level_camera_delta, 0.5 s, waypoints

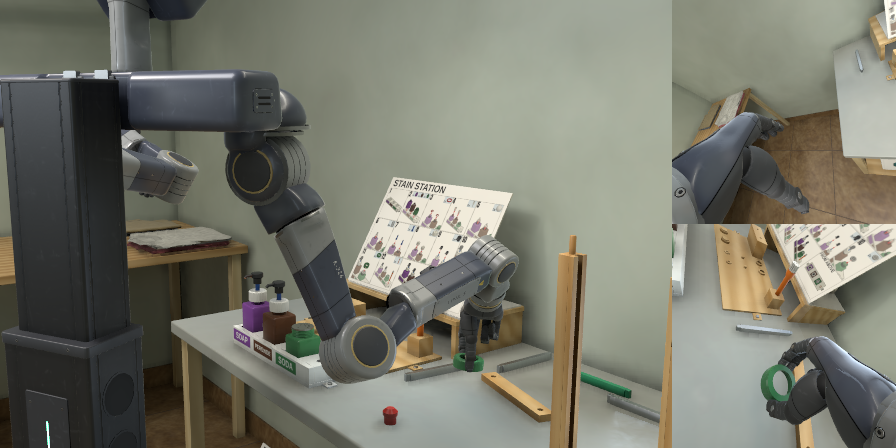R 246 479 1314, -6 100 -3, 12 4 99, 49, tips 16 14 124, 24 78 125, 6 77 125, -10 42 57, -22 41 52. L -500 235 1812, 0 100 0, -44 0 -90, 96, tips 15 12 123, 21 -106 124, 4 -106 125, -13 -107 122, -28 -104 102. Base. Camera 564, 0 17 99, 100 0 0

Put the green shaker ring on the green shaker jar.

R403483552504423508485t501518497i499491499m500490498r500500500l501499500 L500500500500500500500 B500501500
